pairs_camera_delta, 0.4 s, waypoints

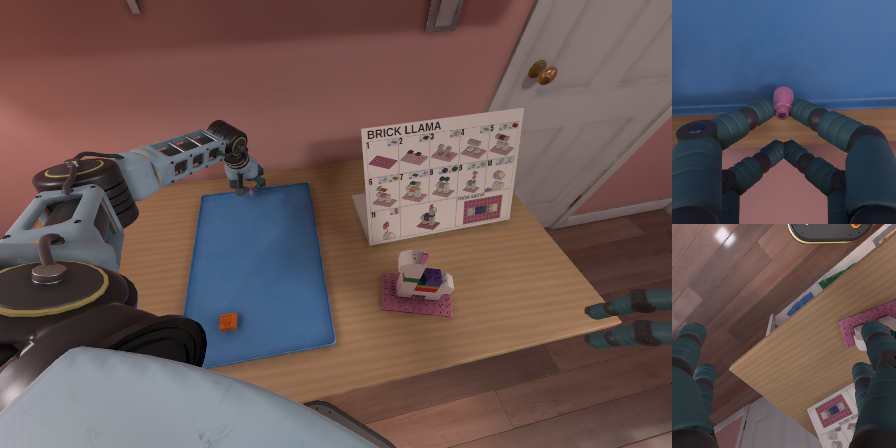R 356 139 302, 0 62 79, -88 -37 30, 112, tips 19 -66 131, 19 66 131, -19 66 131, -19 -66 131. L -256 -121 851, -5 31 95, -99 9 -8, 9, tips 19 11 129, 19 -14 130, -19 -5 128, -19 5 128. Base. Camera 644, 0 -62 -79

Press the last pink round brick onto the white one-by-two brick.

R: position x=+0 y=+0 z=+0 rotation rx=+0.1 ry=+0.0 rz=+0.0 index index_x=+0 index_y=+0 index_z=+0 middle middle_x=+0 middle_y=+0 middle_z=+0 | L: position x=+100 y=+16 z=-84 rotation rx=-9.7 ry=+15.7 rz=+37.1 grip=-9 thumb thumb_x=+0 thumb_y=-23 thumb_z=-13 index index_x=+0 index_y=+36 index_z=-24 middle middle_x=+0 middle_y=+31 middle_z=-22 ring ring_x=+0 ring_y=-31 ring_z=-22 | base forward=+0 left=+0 turn_left=+0.0
